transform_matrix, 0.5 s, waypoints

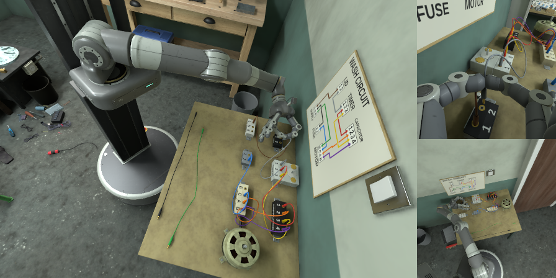R 687 426 88, 75 -62 -24, -62 -78 7, 0, tips 0 -13 158, 30 112 166, 0 6 160, -30 112 167. Base. Camera 706 -200 760, -31 45 -84, 71 70 11
matrix: 0.230 -0.623 0.748 0.687 -0.095 -0.779 -0.620 0.426 0.969 0.072 -0.238 0.088; gripper: 0.000; thumb: 0.000 -0.013 0.158; index: 0.030 0.112 0.166; middle: 0.000 0.006 0.160; ring: -0.030 0.112 0.167
base: 0.000 0.000 0.000

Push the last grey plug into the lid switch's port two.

matrix: 0.234 -0.620 0.749 0.689 -0.096 -0.781 -0.617 0.426 0.968 0.073 -0.242 0.083; thumb: 0.000 -0.007 0.155; index: 0.030 0.100 0.175; middle: 0.000 -0.003 0.155; ring: -0.030 0.098 0.174
